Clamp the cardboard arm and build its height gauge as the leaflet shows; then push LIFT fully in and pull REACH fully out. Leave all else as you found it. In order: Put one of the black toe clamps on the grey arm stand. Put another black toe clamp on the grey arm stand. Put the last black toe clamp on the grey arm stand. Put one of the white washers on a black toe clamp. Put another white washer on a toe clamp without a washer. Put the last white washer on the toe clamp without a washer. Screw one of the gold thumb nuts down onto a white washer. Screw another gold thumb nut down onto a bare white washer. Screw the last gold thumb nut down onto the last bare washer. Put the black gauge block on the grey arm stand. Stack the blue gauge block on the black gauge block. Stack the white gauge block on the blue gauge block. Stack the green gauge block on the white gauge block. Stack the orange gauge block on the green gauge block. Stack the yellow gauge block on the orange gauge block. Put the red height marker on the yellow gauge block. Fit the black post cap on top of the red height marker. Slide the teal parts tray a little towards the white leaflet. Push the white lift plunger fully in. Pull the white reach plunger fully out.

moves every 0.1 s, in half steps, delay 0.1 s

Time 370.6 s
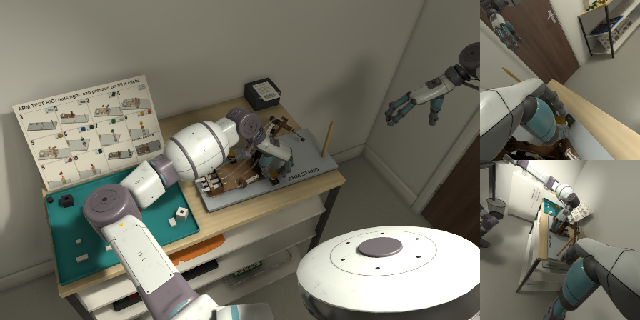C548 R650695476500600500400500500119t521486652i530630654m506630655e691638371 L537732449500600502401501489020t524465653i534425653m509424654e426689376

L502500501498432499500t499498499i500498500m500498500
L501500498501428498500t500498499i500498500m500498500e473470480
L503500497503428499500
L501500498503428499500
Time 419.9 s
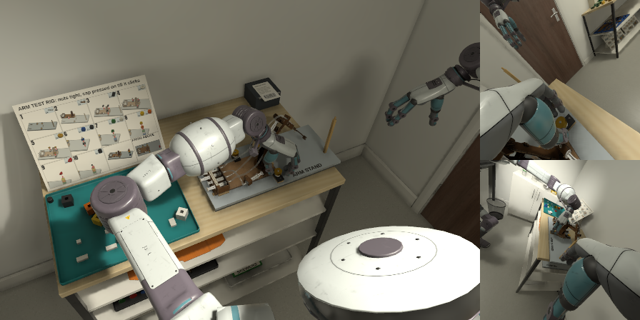C548 R650695476500600500400500500119t521486652i530630654m506630655e691638370 L541733453501600501401501484036t521471653i534414654m509414654e430685379

L500498500500464500500
L500500500501464498500e480482485
L500500500503464499500
L502500501502464501500
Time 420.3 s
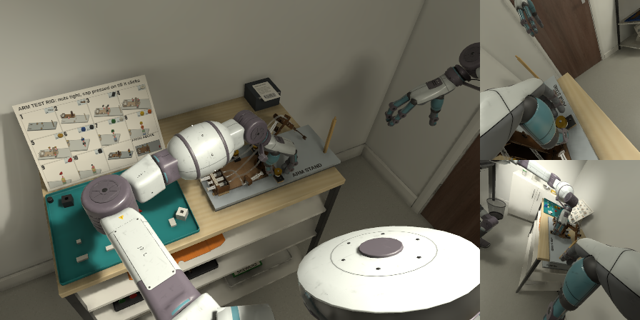C548 R650695476500600500400500500119t521486652i530630654m506630655e691638370 L541733453501600501409501458036t521471653i534414654m509414654e426681377

L503498499500464500500
L500500500500466500500e493480495
L500500500500464500500
L500498500501464498500
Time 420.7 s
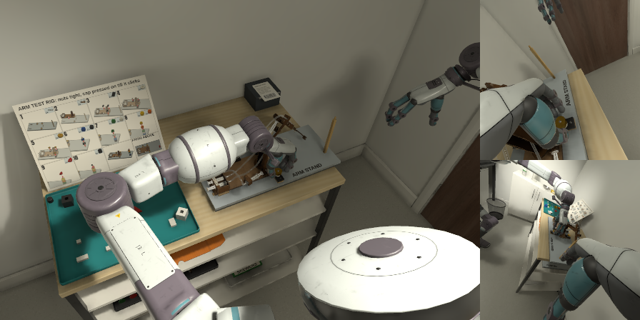C548 R650695476500600500400500500119t521486652i530630654m506630655e691638371 L541733453500600500424501435036t521471653i534414654m509414654e425677375

L500500500502464501500
L500498500502464501500
L503498499500464500500e510490508
L502500501500464500500
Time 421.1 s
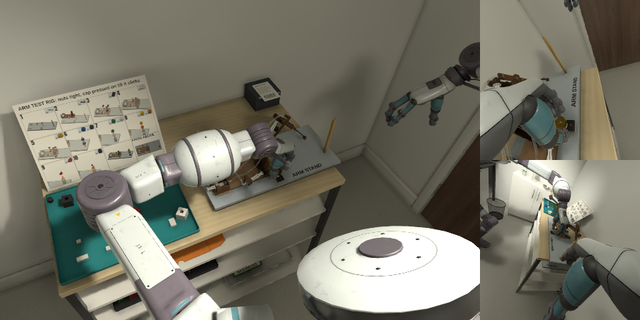C548 R650695476500600500400500500119t521486652i530630654m506630655e691638371 L541733453501600501445501417036t521471653i534414654m509414654e425676375

L502500501500468500500
L502500501500472500500
L500500500501480503500
L501500498501490503500
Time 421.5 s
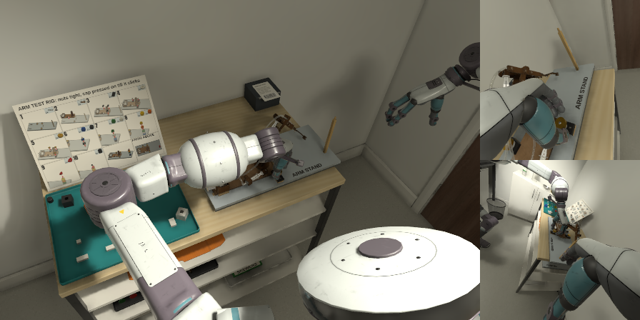C548 R650695476500600500400500500119t521486652i530630654m506630655e691638370 L542733454501600501466501406036t521471653i534414654m509414654e427675377

hold
hold
hold
L496502498t500497500i500503500m500503500
L494502498500502500500t500496500i500505500m500504500
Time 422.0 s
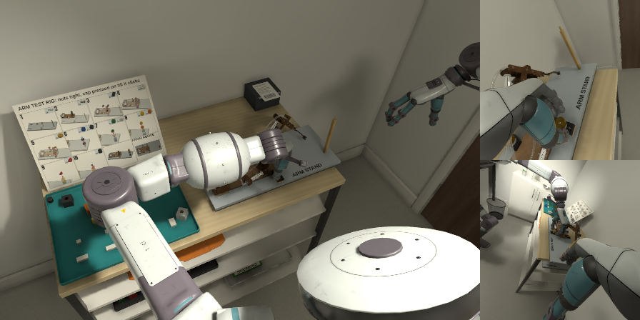C548 R650695476500600500400500500119t521486652i530630654m506630655e691638371 L542733453500600501468501405036t521471653i534414654m509414654e428675378

hold
Lt500497500i500503500m500503500
Lt500499500i500501500m500501500
Lt501492498i499504499m500504499
Lt502482495i499509497m499508497
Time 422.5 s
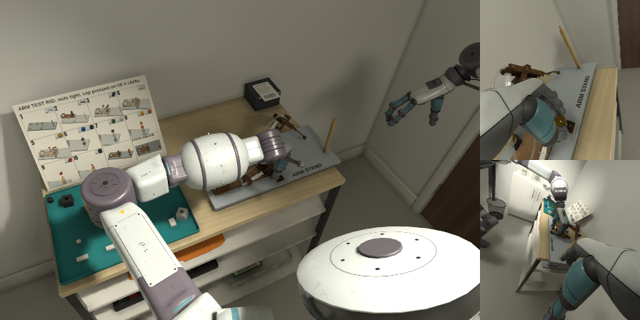C548 R650695476500600500400500500119t521486652i530630654m506630655e691638370 L541733453500600501467501406027t521466653i534419654m509419654e427675377

Lt503472491i498513496m499512495
L499500502
Lt502474492i499511497m500509497
hold
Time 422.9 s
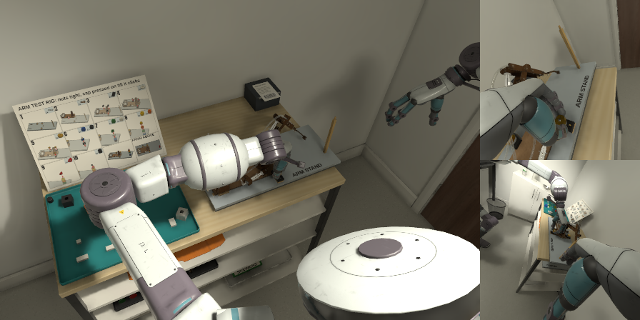C548 R650695475500600500400500500119t521486652i530630654m506630655e691638370 L541733453500600501467501406018t522462652i533424653m509423652e427675377

L499500502t502474491
L498500499500504500500
L496500494500506500500i498511496m499510496
L496500490500506500500e490492492
L495500487500506500500
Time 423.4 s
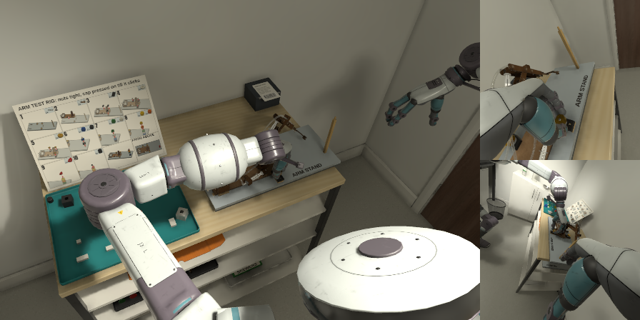C548 R650695476500600500400500500119t521486652i530630654m506630655e691638370 L540733452501600501465501406017t522460652i534422654m509422653e426675377

L493500484497508501500t501478492i498515495
L492500482497508501500
L491500479498508499500t501480493i497517495m500514495
L491500479498508499500
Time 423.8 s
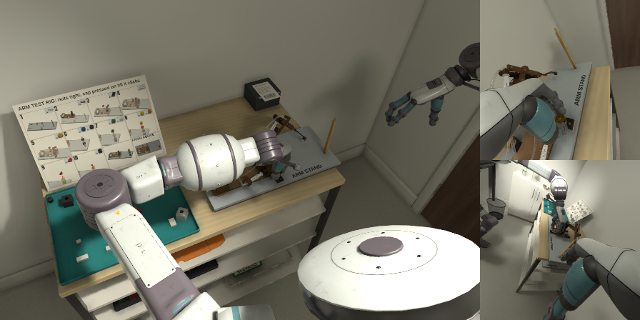C548 R650695476500600500400500500119t521486652i530630654m506630655e691638370 L540733450500600501460501408017t523458652i535420654m509421654e424674375

L491500479498508499500
L491502479499508502500
L493502480497508501500
L491502479497508501500
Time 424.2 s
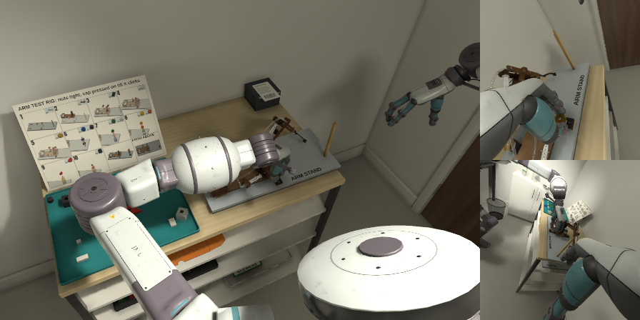C548 R650695476500600500400500500119t521486652i530630654m506630655e691638370 L538733448501600502455502411017t524458652i534419655m509421654e422675373

L491502481497508501500
L491502481497508501500t499481493i497519494m499514494
L492502482497506501500
L495502487497504501500
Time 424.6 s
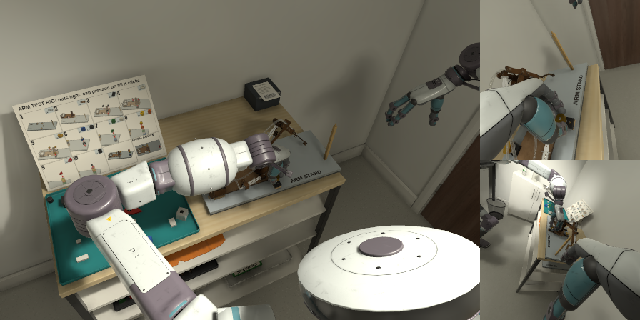C548 R650695476500600500400500500119t521486652i530630654m506630655e691638370 L537733445501600502450502413017t524458652i534419655m509421654e420675371

L498502495
L500500500
hold
hold
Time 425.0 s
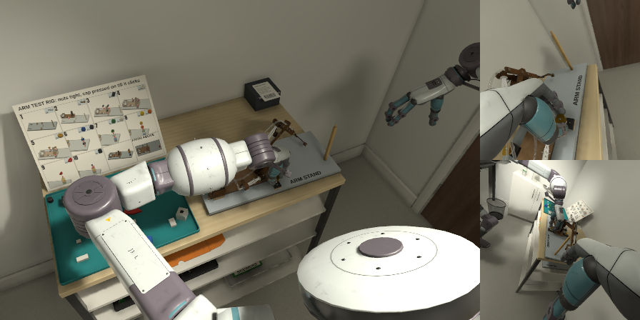C548 R650695476500600500400500500119t521486652i530630654m506630655e691638371 L537733445501600501449501414017t524459652i533421654m509422653e419675371

L497502497500502500500
Lt498479492i498517494m500511495
hold
hold
L501500503499504502500
